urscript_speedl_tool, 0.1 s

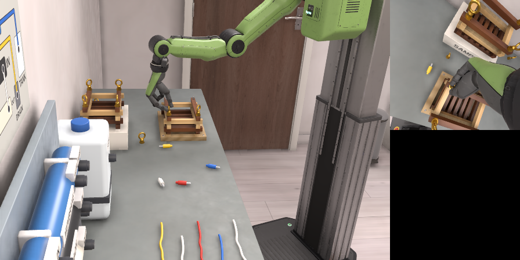R -72 658 1559, 59 81 3, -81 59 0, 6, tips 15 35 125, 22 55 126, 4 57 128, -10 40 66. Base. Camera 784, 2 43 90, 100 -5 0

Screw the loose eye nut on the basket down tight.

speedl(in_tool([-0.009, 0.004, -0.002, -0.07, 1.16, 1.65]), a=5)
rq_move(255)
set_thumb([0.008, 0.038, -0.009])
set_index([0.000, 0.000, 0.000])
set_middle([0.000, 0.000, 0.000])
set_ring([0.000, 0.000, 0.000])
set_base([0.000, 0.000, 0.00])
